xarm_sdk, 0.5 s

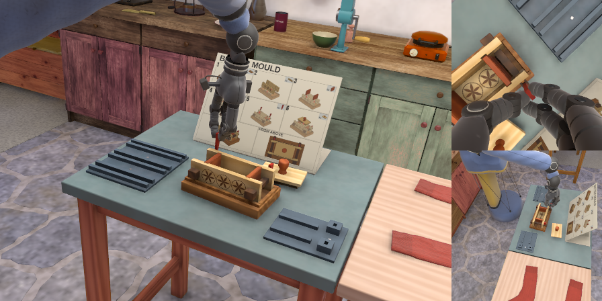R 656 -664 132, 4 14 -99, 81 57 12, 0, tips 0 -6 175, 15 11 178, -15 3 175. Base. Camera -415 -999 652, 85 26 -45, 32 -95 7
arm.set_servo_cartesian([655.6, -663.9, 132.0, 173.3, -5.0, 125.9])
arm.set_gripper_position(0)
arm.move_thumb(0.0, -6.0, 175.2)
arm.move_index(15.2, 11.3, 177.8)
arm.move_middle(-15.2, 3.5, 175.3)
base.move(0.0, 0.0, 0.0)

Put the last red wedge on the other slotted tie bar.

arm.set_servo_cartesian([652.1, -662.9, 115.6, 173.4, -5.2, 125.6])
arm.move_thumb(0.0, 13.8, 164.4)
arm.move_index(15.2, -10.5, 166.9)
arm.move_middle(-15.2, -8.4, 169.4)
